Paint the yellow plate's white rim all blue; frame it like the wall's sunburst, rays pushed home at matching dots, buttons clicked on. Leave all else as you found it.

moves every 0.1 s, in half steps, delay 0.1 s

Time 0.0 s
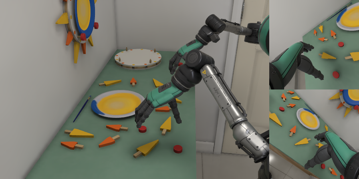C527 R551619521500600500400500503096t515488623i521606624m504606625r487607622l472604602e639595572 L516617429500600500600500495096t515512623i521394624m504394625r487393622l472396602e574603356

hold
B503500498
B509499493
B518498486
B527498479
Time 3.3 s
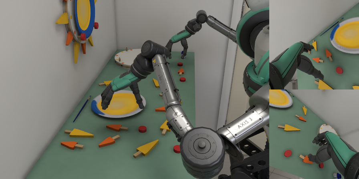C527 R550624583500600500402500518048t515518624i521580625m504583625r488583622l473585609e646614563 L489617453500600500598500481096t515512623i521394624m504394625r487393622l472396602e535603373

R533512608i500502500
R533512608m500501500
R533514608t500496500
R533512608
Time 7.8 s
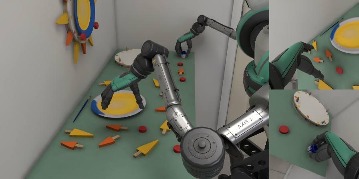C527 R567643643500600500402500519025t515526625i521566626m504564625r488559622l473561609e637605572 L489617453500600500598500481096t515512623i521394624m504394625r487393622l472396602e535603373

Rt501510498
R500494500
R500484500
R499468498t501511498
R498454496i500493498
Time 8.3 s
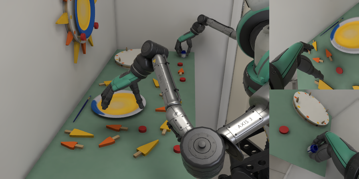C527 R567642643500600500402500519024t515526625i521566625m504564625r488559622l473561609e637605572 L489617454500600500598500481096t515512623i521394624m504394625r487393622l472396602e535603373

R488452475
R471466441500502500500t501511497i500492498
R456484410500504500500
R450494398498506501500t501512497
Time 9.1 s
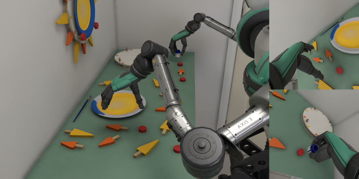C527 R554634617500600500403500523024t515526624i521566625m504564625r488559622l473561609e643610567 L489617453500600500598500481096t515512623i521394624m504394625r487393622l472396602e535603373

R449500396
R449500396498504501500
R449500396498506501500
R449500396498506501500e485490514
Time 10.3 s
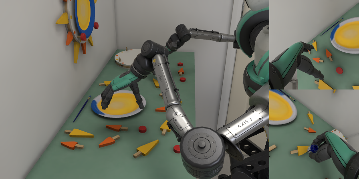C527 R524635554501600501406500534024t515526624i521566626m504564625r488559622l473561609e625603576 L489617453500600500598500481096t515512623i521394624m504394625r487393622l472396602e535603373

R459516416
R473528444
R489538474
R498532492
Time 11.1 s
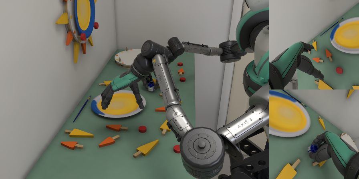C527 R515643536500600500407500537024t515526624i521566626m504564625r488559622l473561609e610616569 L489617454500600500598500481096t515512623i521394624m504394625r487393622l472396602e535603373

hold
hold
hold
R500500500500502500500
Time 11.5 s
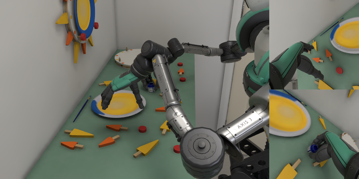C527 R515644536500600500407500537024t515526624i521566626m504564625r488559622l473561609e610616569 L489617453500600500598500481096t515512623i521394624m504394625r487393622l472396602e535603373

R500502500
hold
hold
Rt501506499i500495499m500498500
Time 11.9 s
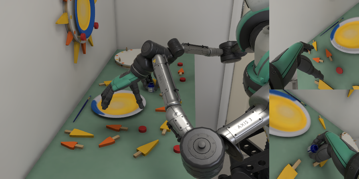C527 R515644536500600500407500538024t515526624i521566626m504564625r488559622l473561609e610616568 L489617453500600500598500481096t515512623i521394624m504394625r487393622l472396602e535603373

Rt501500500i500499500m500499500
Rt500499500i500501500m500501500r500501500l500501500
Rt500499500i500502500m500502500r500502500l500502500
Rt500498500i500503500m500503500r500503500l500503500
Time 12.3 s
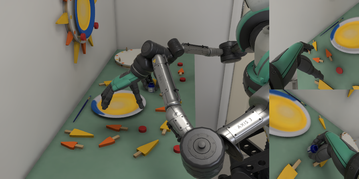C527 R515644536500600500407500538027t515524625i521567626m504565626r488559622l473562609e610616568 L489617453500600500598500481096t515512623i521394624m504394625r487393622l472396602e535603373

Rt500498500i500503500m500504500r500504500l500504500
Rt500493500i500507500m500509500r500511500l500511500
Rt500489500i500512500m500514500r500516500l500516500
Rt500489500i500512500m500513500l499518500
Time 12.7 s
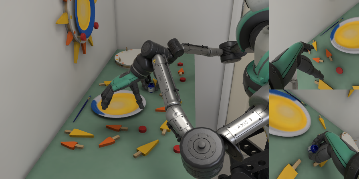C527 R515644536500600500407501538037t515520625i521573626m504572626r488567622l472569609e610616568 L489617453500600500598500481096t515512623i521394624m504394625r487393622l472396602e535603373

Rr500513500l500512500
hold
hold
hold
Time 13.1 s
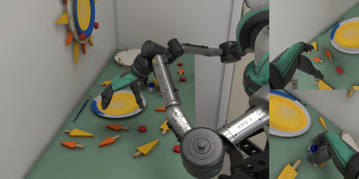C527 R515644536500600500407500538056t515511625i521583626m504582626r488582622l472585609e610616568 L489617453500600500598500481096t515512623i521394624m504394625r487393622l472396602e535603373

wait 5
R502498499
R502494499
R500480500
R500456500
R485446487500498500500t500495500i500505500m500505500r500505500l500505500
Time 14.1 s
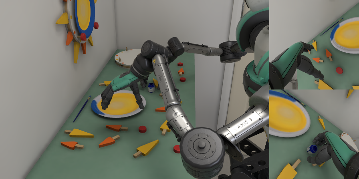C527 R515641536500600500407500538057t515511625i521583626m504582626r488583622l472585609e610616568 L489617454500600500598500481096t515512623i521394624m504394625r487393622l472396602e535603373

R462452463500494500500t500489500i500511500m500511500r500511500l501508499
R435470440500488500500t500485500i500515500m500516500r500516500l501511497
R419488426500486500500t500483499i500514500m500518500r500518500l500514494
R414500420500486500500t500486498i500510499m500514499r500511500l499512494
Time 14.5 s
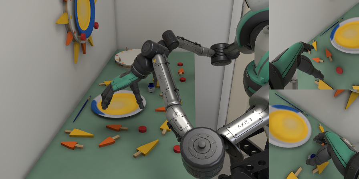C527 R506633528500600500405500533082t515499625i521596626m504595626r488596622l473594607e598617565 L489617454500600500598500481096t515512623i521394624m504394625r487393622l472396602e535603373

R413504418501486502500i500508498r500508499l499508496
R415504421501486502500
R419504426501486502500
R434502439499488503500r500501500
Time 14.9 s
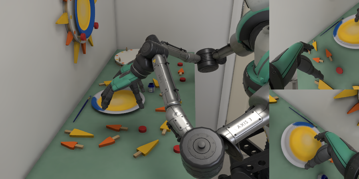C527 R489634513501600500403501524096t515488623i521605624m504606625r487606621l472603603e580619552 L489617454500600500598500481096t515512623i521394624m504394625r487393622l472396602e535603373

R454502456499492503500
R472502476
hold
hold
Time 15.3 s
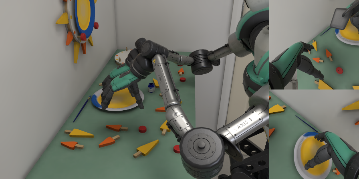C527 R480634505500600500402500519096t515487623i521606624m504606625r487607621l472604602e571618544 L488617453500600500598500481096t515512623i521394624m504394625r487393622l472396602e535603373

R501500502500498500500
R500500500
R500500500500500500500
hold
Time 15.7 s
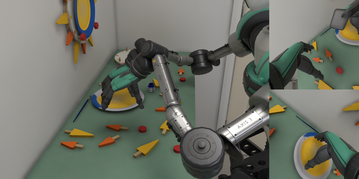C527 R480634505500600500402500518096t515487623i521606624m504606625r487607621l472604602e571618544 L489617454500600500598500481096t515512623i521394624m504394625r487393622l472396602e535603373

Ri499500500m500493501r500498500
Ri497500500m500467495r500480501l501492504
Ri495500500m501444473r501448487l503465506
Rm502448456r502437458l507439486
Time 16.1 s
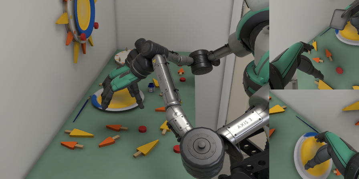C527 R480634505500600500402500518094t515487623i519606624m504586624r487595622l472600605e571618544 L489617453500600500598500481096t515512623i521394624m504394625r487393622l472396602e535603373

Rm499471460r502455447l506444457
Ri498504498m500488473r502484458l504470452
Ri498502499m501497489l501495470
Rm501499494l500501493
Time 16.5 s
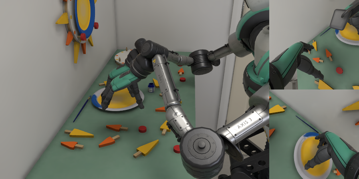C527 R480634505500600500402500518071t515487623i517603625m505544578r490540569l479538565e571618544 L489617453500600500598500481096t515512623i521394624m504394625r487393622l472396602e535603373

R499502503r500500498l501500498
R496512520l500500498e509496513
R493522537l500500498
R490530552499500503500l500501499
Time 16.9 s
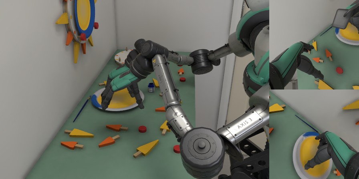C527 R480636507500600500402500518071t515487623i515603625m506544574r490540566l479538560e571618544 L488617453500600500598500481096t515512623i521394624m504394625r487393622l472396602e535603373

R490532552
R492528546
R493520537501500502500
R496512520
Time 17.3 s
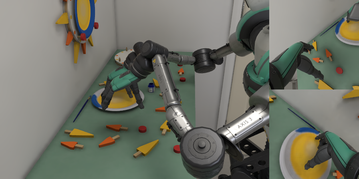C527 R478642517499600500402499518071t515487623i515603625m506544574r490540566l479539560e575618548 L488617454500600500598500481096t515512623i521394624m504394625r487393622l472396602e535603373

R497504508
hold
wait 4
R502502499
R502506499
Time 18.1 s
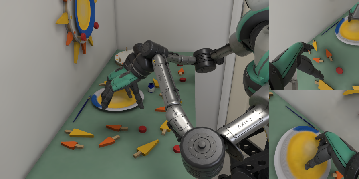C527 R477643518498600500402498518071t515487623i515603625m506544574r490540566l479539560e576618549 L489617453500600500598500481096t515512623i521394624m504394625r487393622l472396602e535603373

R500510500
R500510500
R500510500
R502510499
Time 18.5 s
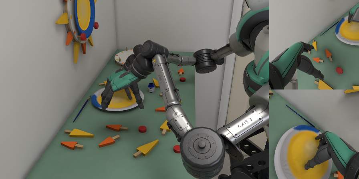C527 R477645518498600500402498518071t515487623i515603625m506544574r490540566l479539560e576619549 L489617453500600500598500481096t515512623i521394624m504394625r487393622l472396602e535603373

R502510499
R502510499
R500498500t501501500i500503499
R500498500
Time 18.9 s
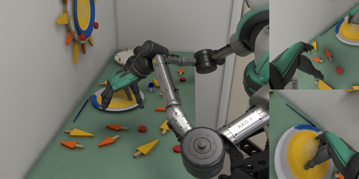C527 R477646518498600500402498518072t514487623i515603624m506544574r490540566l479539560e577619549 L489617453500600500598500481096t515512623i521394624m504394625r487393622l472396602e535603373

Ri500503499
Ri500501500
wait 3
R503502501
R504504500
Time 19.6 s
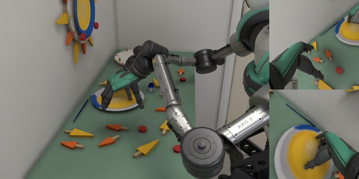C527 R477646518498600500402498518072t515488623i515606624m506544574r490540566l479539560e577619549 L489617453500600500598500481096t515512623i521394624m504394625r487393622l472396602e535603373

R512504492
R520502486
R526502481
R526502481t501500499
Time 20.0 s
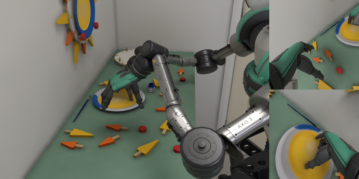C527 R479646517499600500402499518071t515489623i515606624m506544574r490540566l479539560e578620549 L489617453500600500598500481096t515512623i521394624m504394625r487393622l472396602e535603373

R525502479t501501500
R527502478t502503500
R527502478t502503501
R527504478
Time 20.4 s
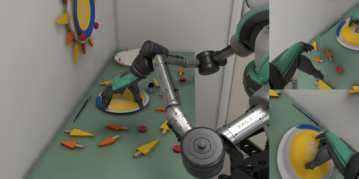C527 R484646513499600500402498518071t515489622i515606624m506544574r490540566l479539560e580622550 L489617453500600500598500481096t515512623i521394624m504394625r487393622l472396602e535603373

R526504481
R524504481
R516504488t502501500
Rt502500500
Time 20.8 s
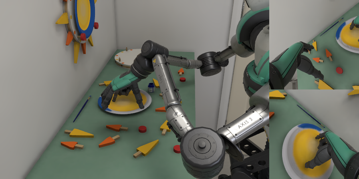C527 R489646509499600500402499518068t515492623i515606624m506544574r490540566l479539560e582623550 L489617453500600500598500481096t515512623i521394624m504394625r487393622l472396602e535603373

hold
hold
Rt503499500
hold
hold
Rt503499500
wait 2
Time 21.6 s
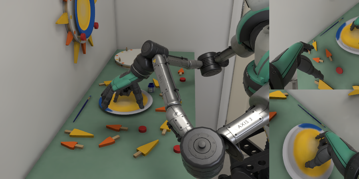C527 R490646509499600500402499518067t515493623i515606624m506544574r490540566l479539560e582623550 L489617453500600500598500481096t515512623i521394624m504394625r487393622l472396602e535603373

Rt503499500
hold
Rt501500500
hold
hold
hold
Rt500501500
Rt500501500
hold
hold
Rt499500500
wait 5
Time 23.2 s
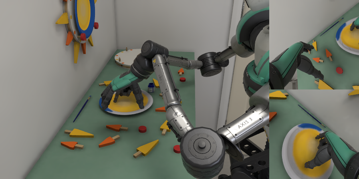C527 R490646508499600500402499518068t516492623i515606624m506544574r490540566l479539560e582623550 L489617453500600500598500481096t515512623i521394624m504394625r487393622l472396602e535603373

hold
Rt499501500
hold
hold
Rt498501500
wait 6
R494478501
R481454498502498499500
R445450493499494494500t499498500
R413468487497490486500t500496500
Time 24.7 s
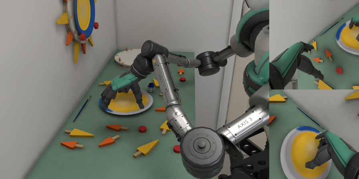C527 R488640508500600500402500518068t514492623i515606624m506544574r490540566l479539560e580622549 L489617454500600500598500481096t515512623i521394624m504394625r487393622l472396602e535603373

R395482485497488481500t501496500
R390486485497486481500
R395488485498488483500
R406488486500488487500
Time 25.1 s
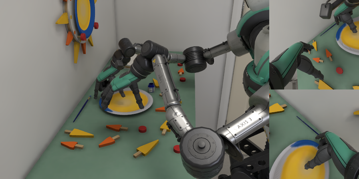C527 R467637505513599499401513509072t515488623i515606624m506544574r490540566l479539560e562612538 L488617453500600500598500481096t515512623i521394624m504394625r487393622l472396602e535603373

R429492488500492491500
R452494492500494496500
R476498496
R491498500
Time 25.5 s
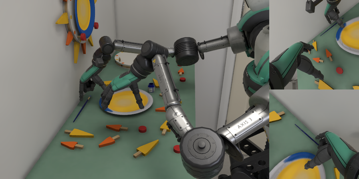C527 R455635503520598499402520504072t515488623i515606624m506544574r490540566l479539560e550598524 L488617453500600500598500481096t515512623i521394624m504394625r487393622l472396602e535603373

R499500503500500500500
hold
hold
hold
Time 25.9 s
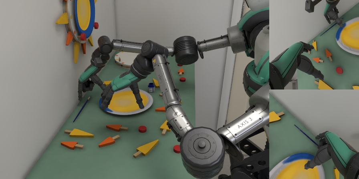C527 R454635503520598499402520503072t515488623i515606624m506544574r490540566l479539560e549596523 L489617453500600500598500481096t515512623i521394624m504394625r487393622l472396602e535603373

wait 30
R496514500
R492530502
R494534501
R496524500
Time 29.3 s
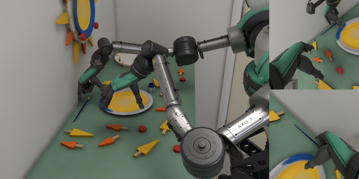C527 R453638504520598499402520503072t515488623i515606624m506544574r490540566l479539560e549596522 L489617453500600500598500481096t515512623i521394624m504394625r487393622l472396602e535603373

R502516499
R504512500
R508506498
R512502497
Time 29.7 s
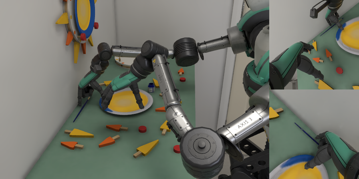C527 R453642504520598499402520503072t515488623i515606624m506544574r490540566l479539560e550598521 L489617453500600500598500481096t515512623i521394624m504394625r487393622l472396602e535603373

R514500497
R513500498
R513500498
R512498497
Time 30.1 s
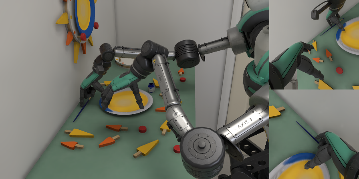C527 R455643503520598499402520503072t515488623i515606624m506544574r490540566l479539560e551601523 L489617453500600500598500481096t515512623i521394624m504394625r487393622l472396602e535603373

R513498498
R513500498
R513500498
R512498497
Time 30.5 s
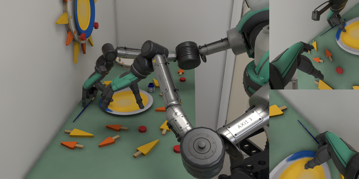C527 R458643503520598499402520503072t515488623i515606624m506544574r490540566l479539560e553603525 L488617453500600500598500481096t515512623i521394624m504394625r487393622l472396602e535603373

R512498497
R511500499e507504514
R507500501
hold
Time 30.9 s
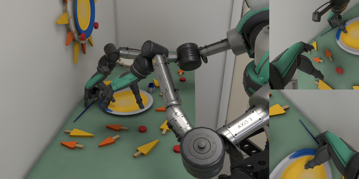C527 R460643502520598499402520503072t515488623i515606624m506544574r490540566l479539560e554605527 L489617453500600500598500481096t515512623i521394624m504394625r487393622l472396602e535603373

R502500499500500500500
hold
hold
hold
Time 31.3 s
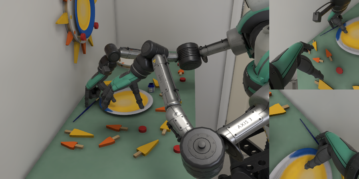C527 R460643502520598499402520504072t515488623i515606624m506544574r490540566l479539560e554605528 L488617453500600500598500481096t515512623i521394624m504394625r487393622l472396602e535603373

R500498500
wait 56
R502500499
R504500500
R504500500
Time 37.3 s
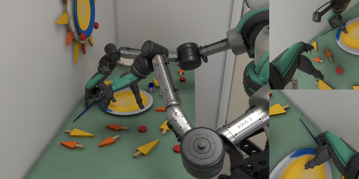C527 R461643502520598499402520503072t515488623i515606624m506544574r490540566l479539560e554605528 L488617453500600500598500481096t515512623i521394624m504394625r487393622l472396602e535603373

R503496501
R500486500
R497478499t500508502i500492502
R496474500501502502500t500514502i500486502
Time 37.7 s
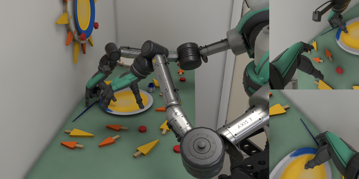C527 R461641502520598499402520504072t515488623i515606624m506544574r490540566l479539560e554605528 L488617453500600500598500481096t515512623i521394624m504394625r487393622l472396602e535603373

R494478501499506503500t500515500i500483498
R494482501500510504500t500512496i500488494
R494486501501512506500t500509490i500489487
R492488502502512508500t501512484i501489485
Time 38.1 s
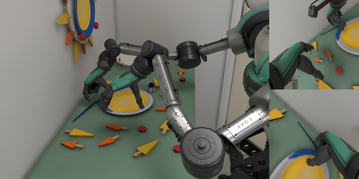C527 R460637502518598499402518508045t515505622i515586621m506544574r490540566l479539560e553603528 L488617453500600500598500481096t515512623i521394624m504394625r487393622l472396602e535603373

R490490503501512506500t500509486i501489488
R489494501501512506500t501511490i501490494
R490496498501512506500t501511496i501491499
R490500498501510506500t501510499i501493500
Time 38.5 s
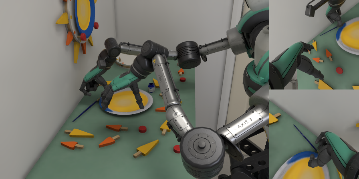C527 R457636503513599498402513517025t516518607i517573607m506544574r490540566l479539560e553603528 L489617453500600500598500481096t515512623i521394624m504394625r487393622l472396602e535603373

R490500498501510506500t501509500i501495500
R490502498503510505500t500502501i500499500
R490502498503510505500t499496499i500497499m500500499r500500499l500500499
R488504499502508504500t500496500i500498500m500500501r499500500
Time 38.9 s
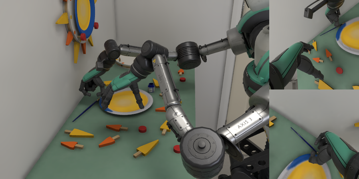C527 R455636502509600498403509524013t517527607i517567608m506544574r490540566l479539560e553603527 L489617454500600500598500481096t515512623i521394624m504394625r487393622l472396602e535603373

R489502501500508504500t500502499m500500501r500500501
R491502500501510506500t501503500m500500501r500500501
R490504498501510506500t500504500i500499500
R489504496503510505500t500501500i500498500
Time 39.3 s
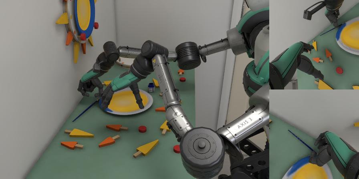C527 R453637502505600498405506530013t517527606i517565608m506543575r490540566l478539559e552603525 L488617454500600500598500481096t515512623i521394624m504394625r487393622l472396602e535603373

R490502498502508504500t500503499i501496499m500500498r500500498l500500499
R491502500503510505500t500499500i500499500m500500499r500500499l500500501
R490504498503510505500t500502499i500498499l501500500
R490504498503510505500t500501501i499502501m500500501r500500501l501500501
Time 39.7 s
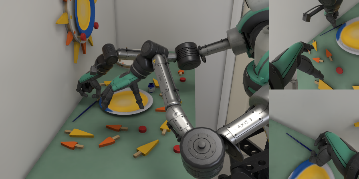C527 R450638502502600499407502536010t517528606i518563607m506543573r490540565l478539559e552602523 L488617453500600500598500481096t515512623i521394624m504394625r487393622l472396602e535603373

R490502498502508504500
hold
hold
hold
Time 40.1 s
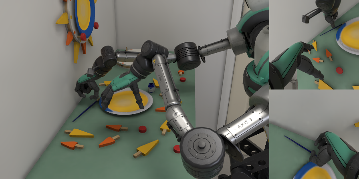C527 R449638502500600500409500540009t517530607i517565608m506543574r490540566l479539560e551602521 L488617453500600500598500481096t515512623i521394624m504394625r487393622l472396602e535603373

R499524498
R498546496
R500552496500502500500
R499538498
R499528498
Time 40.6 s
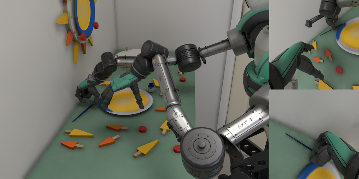C527 R449645501501600500409500541010t517530607i517565608m506543574r490540566l479539560e552604519 L488617453500600500598500481096t515512623i521394624m504394625r487393622l472396602e535603373

R500524500
R502516499
hold
hold
